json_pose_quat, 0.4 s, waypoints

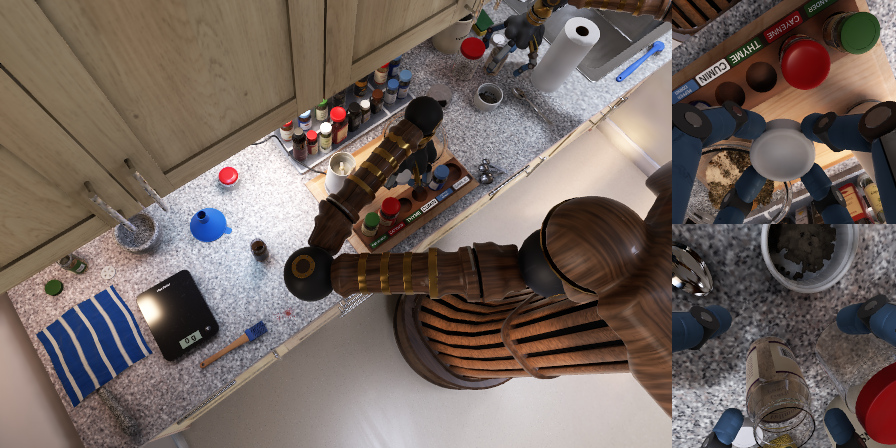R 656 -422 101, 10 14 -98, 98 17 12, 119, tips 0 -70 179, 70 0 179, 0 69 179, -69 0 179. L 477 195 230, 0 0 -100, -25 97 0, 49, tips 0 33 178, 34 0 178, 0 -36 178, -33 1 178. Base. Camera 167 689 1333, 25 -22 -94, -59 -81 3
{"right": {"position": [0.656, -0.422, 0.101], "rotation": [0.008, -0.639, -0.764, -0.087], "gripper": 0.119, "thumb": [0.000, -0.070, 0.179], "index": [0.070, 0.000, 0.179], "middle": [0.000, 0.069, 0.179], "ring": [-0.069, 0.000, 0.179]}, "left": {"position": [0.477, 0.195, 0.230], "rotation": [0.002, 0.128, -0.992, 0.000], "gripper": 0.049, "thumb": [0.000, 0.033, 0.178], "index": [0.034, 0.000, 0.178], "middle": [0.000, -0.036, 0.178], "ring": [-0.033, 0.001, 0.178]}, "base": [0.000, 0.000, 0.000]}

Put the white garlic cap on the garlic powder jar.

{"right": {"position": [0.680, -0.441, 0.071], "thumb": [0.000, -0.069, 0.179]}, "left": {"gripper": 0.034, "thumb": [0.000, 0.021, 0.173], "index": [0.014, 0.000, 0.169], "middle": [0.000, -0.017, 0.170], "ring": [-0.013, 0.001, 0.169]}}
